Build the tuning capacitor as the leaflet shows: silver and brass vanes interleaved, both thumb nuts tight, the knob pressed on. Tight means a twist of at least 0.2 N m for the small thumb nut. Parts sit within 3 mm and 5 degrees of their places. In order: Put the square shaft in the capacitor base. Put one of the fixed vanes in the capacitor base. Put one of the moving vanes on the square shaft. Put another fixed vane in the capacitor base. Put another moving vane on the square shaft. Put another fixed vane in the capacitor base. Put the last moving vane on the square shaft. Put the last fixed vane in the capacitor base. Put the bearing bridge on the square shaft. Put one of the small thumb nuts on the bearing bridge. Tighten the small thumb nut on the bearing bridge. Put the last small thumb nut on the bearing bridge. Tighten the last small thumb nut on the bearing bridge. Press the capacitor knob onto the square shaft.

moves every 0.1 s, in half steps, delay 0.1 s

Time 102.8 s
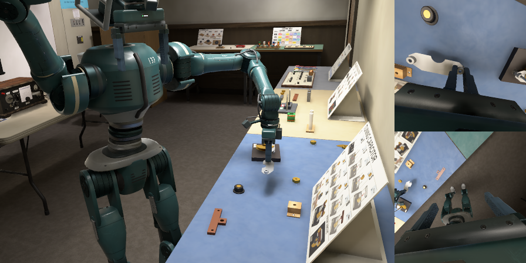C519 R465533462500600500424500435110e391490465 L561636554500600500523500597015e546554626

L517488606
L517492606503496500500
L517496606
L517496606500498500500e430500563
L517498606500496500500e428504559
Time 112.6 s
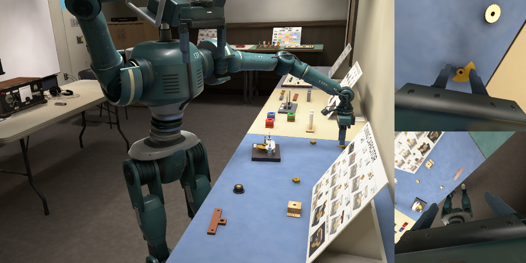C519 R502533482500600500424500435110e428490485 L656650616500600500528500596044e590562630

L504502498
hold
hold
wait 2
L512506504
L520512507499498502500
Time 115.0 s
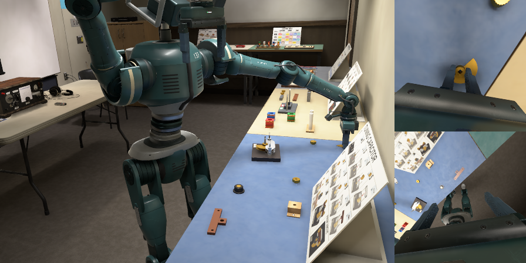C519 R502533482500600500424500435110e428490485 L659655616500600500527500596023e591569621

L493456502500510500500e500452537
L475452511501530498500
L454454516498550499500
L440454521498564499500
L431452524500576500500
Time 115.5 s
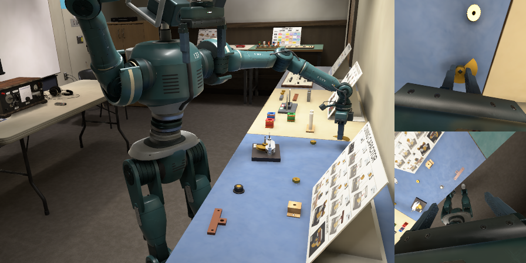C519 R502533482500600500424500435110e428490485 L648642620501600500564500577023e586556642

L425450525500582500500
L427450526500584500500
L434454523500576500500
L450466518502556501500
L469480512502536501500
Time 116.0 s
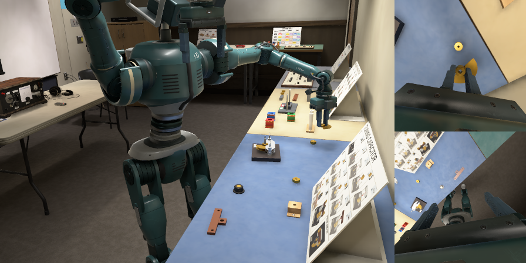C519 R502533482500600500424500435110e428490485 L632631626501600500597499525023e571554662

L486492505
L497498500
hold
L500500500500500500500
B500498500
B500493500
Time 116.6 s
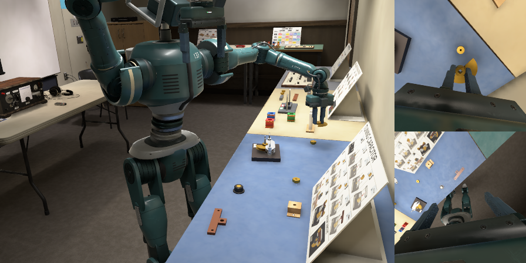C519 R502533482500600500424500435110e428490485 L630630626500600500598500518023e569553663

B501486500
B502479500
B502474500
B502470501
B502469501
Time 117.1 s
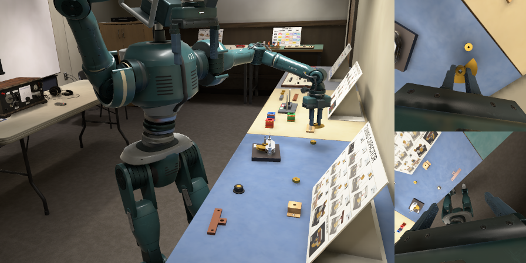C519 R495533475500600500424500435110e419490477 L623630619500600500598500518023e560553655

B502469500
B502471500
B502475500
B501481500
B500488500
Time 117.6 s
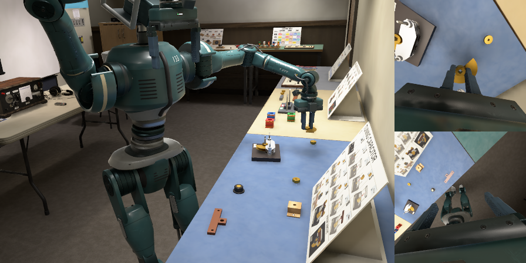C519 R483533463500600500424500435110e409490466 L611630608500600500598500518023e550553645

hold
hold
hold
hold
hold
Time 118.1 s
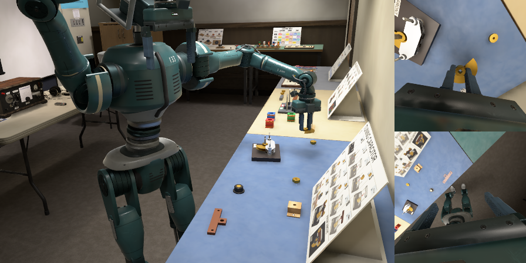C519 R482533463500600500424500435110e408490466 L610630607500600500598500518023e549553644

L484500501500514500500
L469502502500532500500
L450502504500552500500
L433500503500568500500
L425502505501576498500e448500534
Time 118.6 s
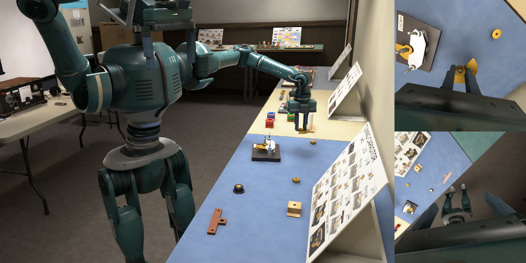C519 R482533463500600500424500435110e408490466 L599631608500600500598500480023e542552650

L423502504500578500500
L423502504500580500500
L425504505500578500500
L433504503500568500500e458492521
L445502504500558500500e464496516
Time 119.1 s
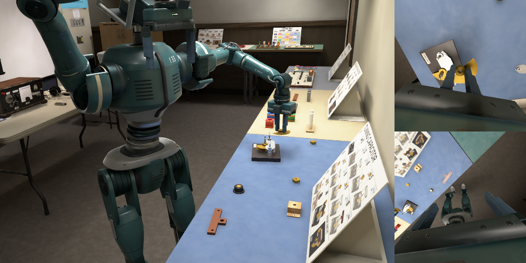C519 R482533463500600500424500435110e408491466 L581631608501600500564499424023e529551658

L459502502500544500500e471494513
L469502502502530501500e483496507
L480500500500520503500e489498505
L490500500499512502500e492496504
hold
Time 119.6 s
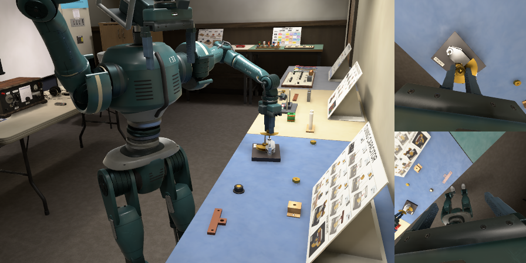C519 R482533463500600500424500435110e408490466 L572632609500600500536500407023e524549660

hold
hold
hold
hold
L492502497503500500500
L485504494
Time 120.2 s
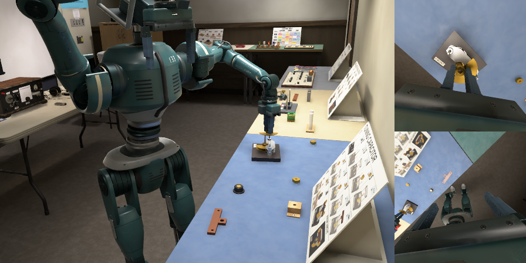C519 R482533463500600500424500435110e408490466 L570632608500600501535501406023e524549660

L480504493504500501500
L480504493
L489506495
L497506498
L500506500
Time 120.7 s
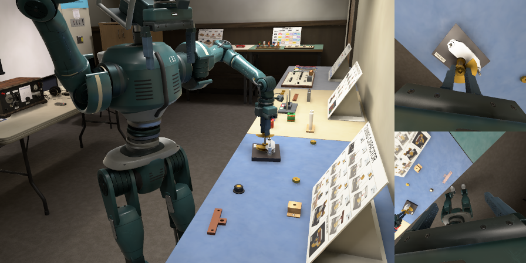C519 R482533463500600500424500435110e408490466 L567633607500600502535502406023e524549659

L500506500
L500506500
L500508500
L500510500
L500512500
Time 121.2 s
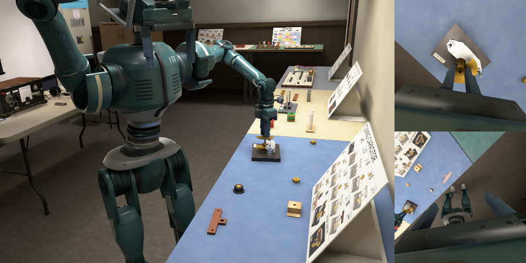C519 R482533463500600500424500435110e408490466 L567636607499600502535502406023e526549659

L500512500
L500508500
L500506500
L500510500
L499518502
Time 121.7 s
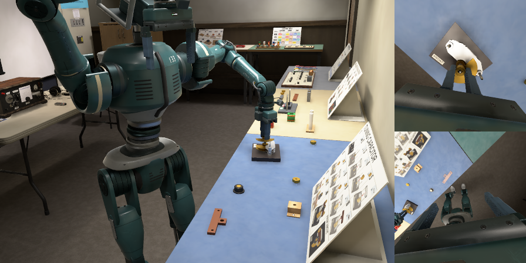C519 R482533463500600500424500435110e408490466 L567639607500600502535502406023e527549658

L500522503e507506498
L502520501e507508498
L500512500e504506498
L500508500
L500504500
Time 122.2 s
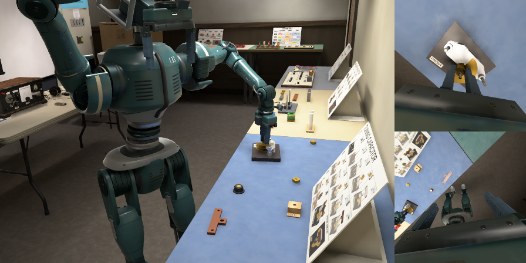C519 R482533463500600500424500435110e408491466 L567643607500600502535502406023e529550658

hold
hold
L500500500502500501515
hold
L500500500500500500500
hold
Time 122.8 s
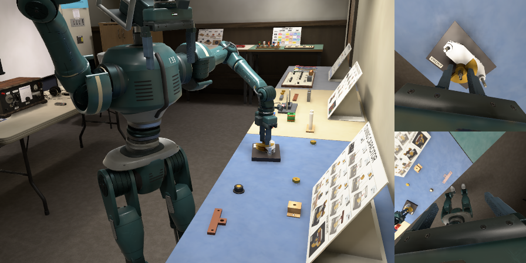C519 R482533463500600500424500435110e408491466 L567643607499600503535503406038e529550657

L500490500
L500472500498500499500
L513454502497498498497
L537446507496492499500
L563462499497484500500e516512495
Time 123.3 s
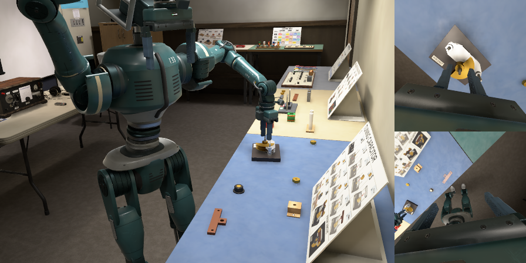C519 R482533463500600500424500435110e408491466 L573633608500600500539500408035e526549659

L583494481500478500500
L590516461500476500500
L585524448500476500500
L581524440500478500500
L579526436500478500500
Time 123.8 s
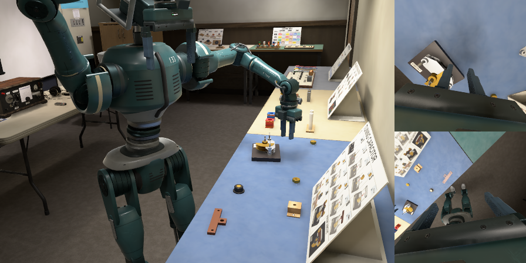C519 R482533463500600500424500435110e408491466 L594637598500600500556500417035e546553647

L579528436500476500500
L578528438500476500500
L578528438498478499500
L578528438501478498500e558508406
L576526439501478498500e550514400
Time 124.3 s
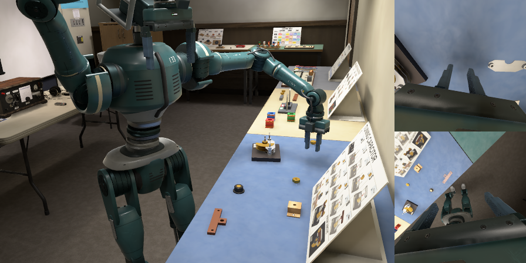C519 R482533463500600500424500435110e408490466 L618645579499600501575501434035e565556623

L571522443500480497500e539520405
L556522454498484499500
L544516467498488499500
L528510478500492500500
L517506487
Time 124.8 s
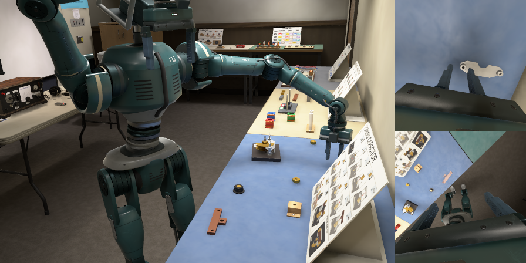C519 R482533463500600500424500435110e408490466 L630650569499600500582500443035e572561602

L508504496501498498500
hold
L500500500
hold
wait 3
L497510500
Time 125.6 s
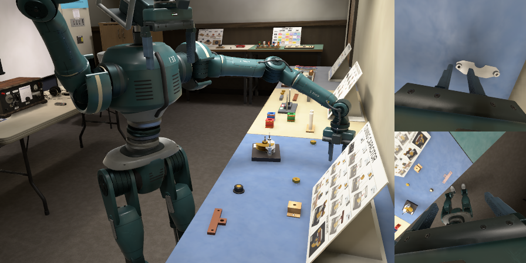C519 R482533463500600500424500435110e408490466 L631650568500600501583500444035e573562600

L496518499
L496522499
L497520500
L497518500
L498514499
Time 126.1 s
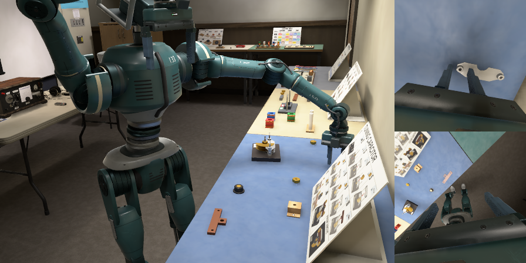C519 R482533463500600500424500435110e408490466 L630655568500600501583500444035e572564599

L501508498
hold
L499500502499498502500
L499500502499498502465
L500500500500500500500
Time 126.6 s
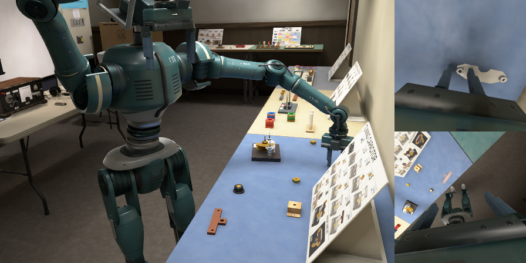C519 R482533463500600500424500435110e408490466 L630656568500600500583500445030e572565598

hold
L500500500
hold
hold
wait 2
L500496500
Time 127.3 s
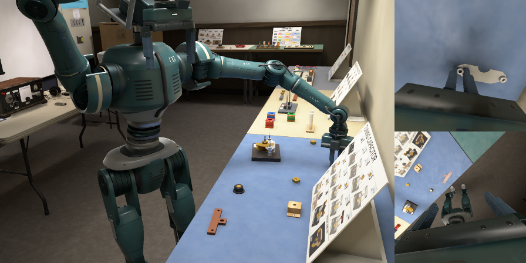C519 R482533463500600500424500435110e408490466 L630656568500600500583500444015e572565598

L500490500
L497474500500498500500
L489460505500490500500
L460456518500464500500
L429460530500438500500
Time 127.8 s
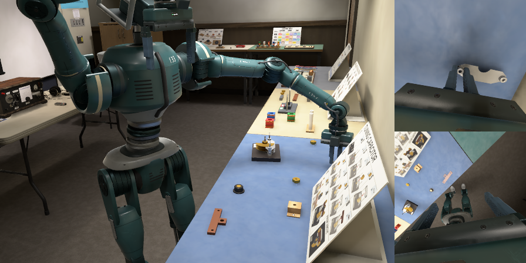C519 R482533462500600500424500435110e408490466 L628650569500600500587500450015e571559607

L411464537499424502500
L407466539500418503500
L405468539500416503500
L405470539500416503500
L405470539500416503500
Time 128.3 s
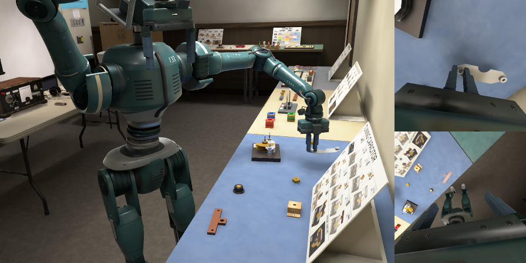C519 R482533463500600500424500435110e408490466 L604640579501600500597499523015e559554634

L405470539500416503500e433500572
L405472539500416503500e429506570
L406476541500418503500
L416484538500426503500
L428494531500436503500
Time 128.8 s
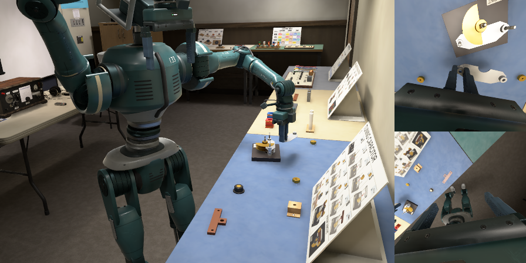C519 R482533463500600500424500435110e408491466 L576633590501600500548500588015e540554652

L444500523500450503500e457500525
L461502516502464501500e468506516
L476502510502478501500
L485504507500488500500
L495504504500494500500
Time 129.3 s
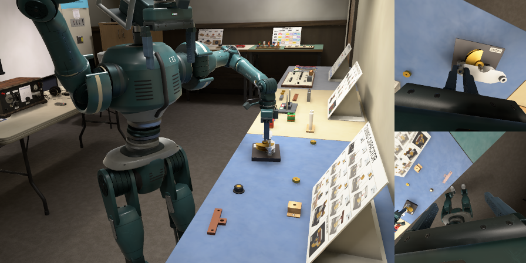C519 R482532463500600500424500435110e408490466 L566633594500600500519500598015e531554656

L499500502
hold
hold
hold
L510502497
L519506494501500498500
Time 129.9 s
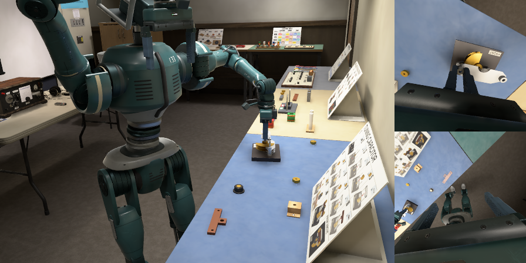C519 R482533463500600500424500435110e408490466 L565633594500600500517500598015e532554656

L522506494502500497500
L521506495502500497500
L511506498
L503506500
L500506500
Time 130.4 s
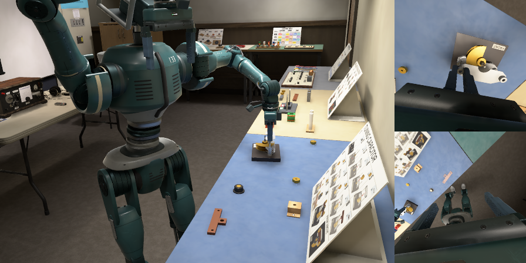C519 R482533463500600500424500435110e408490466 L570635593502600502517498598015e535554654

L500506500
L500506500
L500508500
L500512500
L500514500
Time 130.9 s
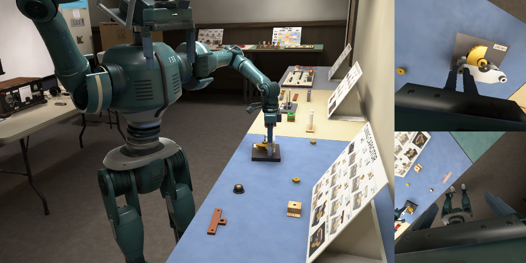C519 R482533463500600500424500435110e408490466 L570637593502600502517498598015e536554653

L500518500
L500520500
L500516500
L500512500
hold
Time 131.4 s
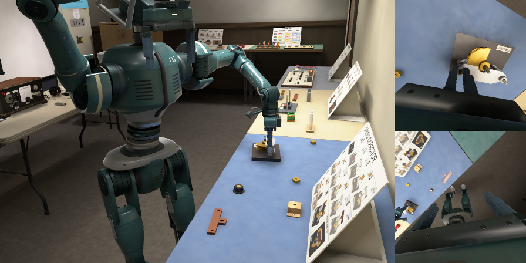C519 R482533463500600500424500435110e408490466 L570642593502600502518498598015e539554652

L500502500
hold
hold
L500500500500500500515
hold
hold
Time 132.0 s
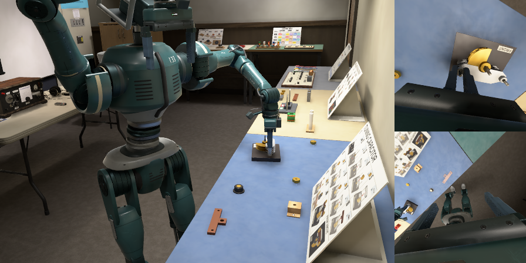C519 R482533463500600500424500435110e408490466 L570642593502600501517498598020e539554652

hold
L500498500
L500482500499500502500
L496464495499500502516e483508510
L482456470498500503500
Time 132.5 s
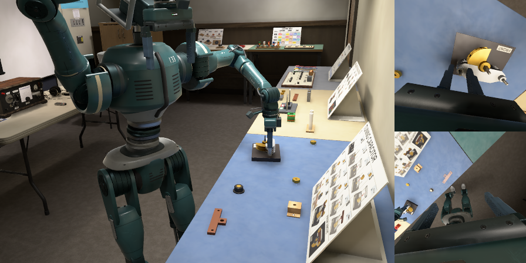C519 R482533463500600500424500435110e408490466 L570638593501600501517499598034e537555653

L470460443498502503500
L461478425
L455494413
L453506409
L451512410502502501500
